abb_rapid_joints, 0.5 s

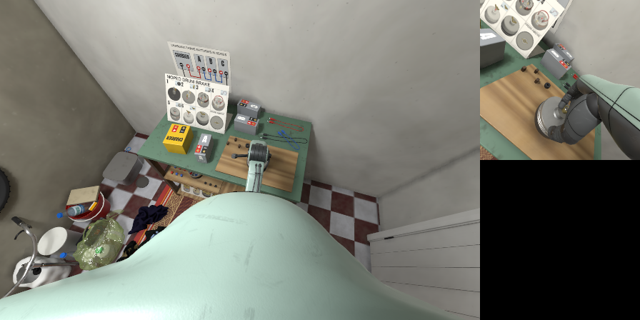R joints 6 2 109 0 -75 0, 583 -36 133, -1 -1 -100, 99 -11 -1, 29, tips 19 21 149, 20 86 149, 8 52 89, -13 48 79. Torso joints 761. Camera 97 5 928, 51 3 -86, 7 -100 0
MoveAbsJ [6.0,2.3,109.4,-0.5,-75.4,0.0], vmax, fine, tool0;
g_MoveTo 29.0;
Set_thumb [19.3,21.2,148.7];
Set_index [19.6,86.5,148.9];
Set_middle [7.8,52.1,89.4];
Set_ring [-13.4,48.2,79.4];
Set_torso [760.9];

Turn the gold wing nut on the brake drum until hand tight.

MoveAbsJ [8.8,4.7,106.2,-1.3,-74.4,1.7], vmax, fine, tool0;
g_MoveTo 30.7;
Set_thumb [20.0,21.1,148.7];
Set_index [19.2,91.5,150.3];
Set_middle [7.6,52.4,89.5];
Set_ring [-13.9,48.2,78.6];
